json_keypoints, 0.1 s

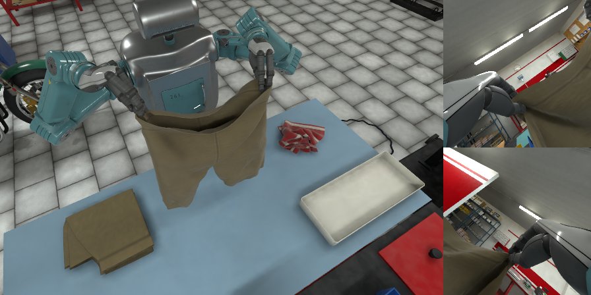R 557 -216 600, 74 35 -57, 52 25 82, 0, tips 12 36 124, 21 46 124, 8 49 126. L 564 95 537, 67 -28 -69, -69 13 -71, 0, tips 14 -39 125, 21 -50 125, 4 -47 125. Base. Camera 964 -230 956, -53 26 -81, 47 88 -2
{"right": {"points": [468.6, -258.1, 668.9, 552.2, -218.4, 591.8, 562.6, -213.5, 608.2], "thumb": [12.4, 36.0, 124.3], "index": [21.3, 46.2, 124.3], "middle": [8.2, 49.3, 125.8]}, "left": {"points": [484.3, 128.6, 620.5, 557.5, 96.5, 530.3, 571.2, 93.9, 544.6], "thumb": [14.5, -39.4, 125.2], "index": [20.5, -50.3, 125.2], "middle": [4.3, -47.3, 125.4]}, "base": [0.0, 0.0, 0.000]}

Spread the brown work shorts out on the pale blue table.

{"right": {"points": [474.2, -252.8, 660.6, 562.4, -224.6, 583.5, 573.3, -221.1, 599.8], "thumb": [18.6, 66.1, 111.1], "index": [18.7, 30.0, 115.5], "middle": [4.8, 38.1, 119.3]}, "left": {"points": [482.5, 122.1, 635.7, 565.7, 97.9, 552.1, 578.3, 95.7, 567.6], "thumb": [18.9, -71.8, 109.6], "index": [19.3, -31.4, 115.6], "middle": [5.1, -37.0, 119.5]}, "base": [0.0, 0.2, 0.000]}
